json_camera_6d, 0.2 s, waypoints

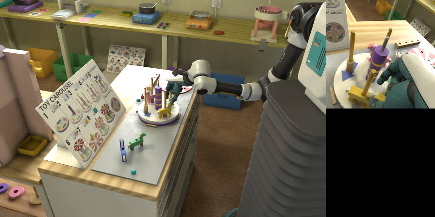R 31 -45 1308, -31 84 44, -46 -54 71, 16, tips 15 25 124, 16 68 126, 6 43 74, -10 41 66, -22 39 60. Base. Camera 1652, 0 -81 -58
{"arm": {"position": [0.031, -0.045, 1.308], "rotation": [-0.834, -0.022, -0.551, -0.455, -0.538, 0.710], "gripper": 0.016, "thumb": [0.015, 0.025, 0.124], "index": [0.016, 0.068, 0.126], "middle": [0.006, 0.043, 0.074], "ring": [-0.010, 0.041, 0.066], "little": [-0.022, 0.039, 0.060]}, "base": [0.000, 0.000, 0.000]}

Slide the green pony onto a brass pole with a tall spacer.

{"arm": {"position": [0.031, -0.054, 1.302], "rotation": [-0.834, -0.022, -0.552, -0.455, -0.538, 0.710], "gripper": 0.017, "thumb": [0.015, 0.024, 0.124], "index": [0.016, 0.069, 0.126], "middle": [0.006, 0.043, 0.073], "ring": [-0.010, 0.041, 0.065], "little": [-0.021, 0.039, 0.059]}, "base": [0.000, 0.000, 0.000]}
